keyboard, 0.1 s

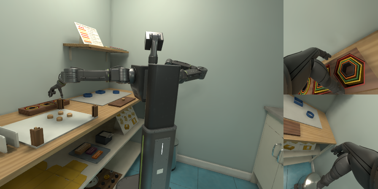R 201 180 1505, 0 100 0, -40 0 92, 81, tips 13 -10 103, 18 89 104, 3 90 105, -11 90 102, -24 88 86. L -682 325 1202, -3 100 0, 100 3 -8, 81, tips 13 11 103, 20 -88 105, 5 -89 105, -8 -34 55, -18 -32 50. Base. Camera 406, 1 22 98, 100 -6 0

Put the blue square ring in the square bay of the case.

L> d5 f1 w9
